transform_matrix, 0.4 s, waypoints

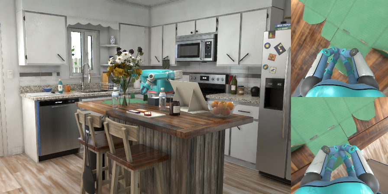R 468 -141 1027, 43 28 -86, 32 -94 -15, 0, tips 0 -7 123, 8 0 123, 0 6 121, -8 0 123. L 459 238 1026, 44 -29 -85, -28 -94 18, 1, tips 0 8 122, 8 0 123, 0 -7 122, -8 0 122. Base. Camera 2312 2411 1340, -65 -75 -12, -75 66 0
right matrix: 0.847 0.316 0.428 0.468 0.206 -0.937 0.283 -0.141 0.490 -0.152 -0.858 1.027; gripper: 0.000; thumb: 0.000 -0.007 0.123; index: 0.008 0.000 0.123; middle: 0.000 0.006 0.121; ring: -0.008 0.000 0.123
left matrix: 0.854 -0.283 0.436 0.459 -0.164 -0.942 -0.292 0.238 0.493 0.178 -0.852 1.026; gripper: 0.001; thumb: 0.000 0.008 0.122; index: 0.008 0.000 0.123; middle: 0.000 -0.007 0.122; ring: -0.008 0.000 0.122
base: 0.000 0.000 0.000

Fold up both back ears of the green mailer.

right matrix: 0.842 0.096 0.531 0.534 0.062 -0.995 0.083 -0.157 0.536 -0.037 -0.843 1.003; thumb: 0.000 -0.005 0.121; index: 0.003 0.000 0.121; middle: 0.000 0.004 0.120; ring: -0.004 0.000 0.121
left matrix: 0.847 -0.060 0.528 0.524 -0.023 -0.997 -0.077 0.256 0.531 0.053 -0.846 1.002; gripper: 0.000; thumb: 0.000 0.005 0.121; index: 0.003 0.000 0.121; middle: 0.000 -0.003 0.121; ring: -0.006 0.000 0.121
